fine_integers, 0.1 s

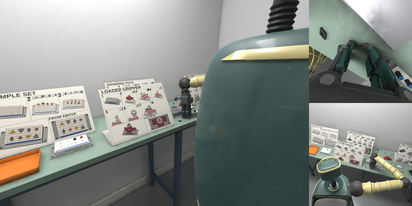R 492 -453 903, -11 -1 -99, 18 -98 0, 38. Base. Camera 35 418 1276, 64 -72 -28, -75 -66 -2
49236,-45301,90258,31191,2828,-1680,3848,0,0,0

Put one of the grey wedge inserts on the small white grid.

49249,-45362,90013,31202,2824,-1655,3848,-5,0,-1
